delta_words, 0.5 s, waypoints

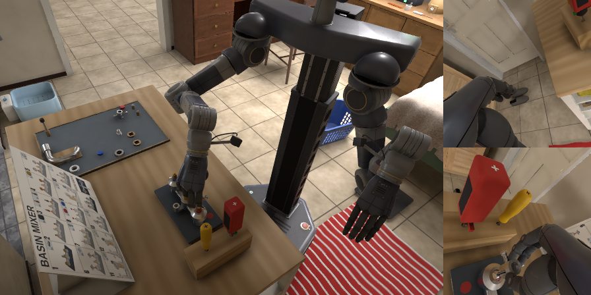R -39 708 514, 0 100 -1, -18 -1 -98, 17, tips 15 30 124, 24 62 125, 6 62 124, -10 43 56, -22 41 51. L 393 677 441, 0 100 0, 62 0 78, 96, tips 15 12 123, 21 -106 124, 4 -106 125, -13 -107 122, -28 -104 102. Base. Camera 1693, 3 70 72, 100 -4 0

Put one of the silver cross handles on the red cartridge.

R right 2 down 9 away 4 tipnear 3 cw 1 tipleft 1 close 15t502518494i498490497m500494497r500500500l501499501 L right 0 tipaway 0 B500500500
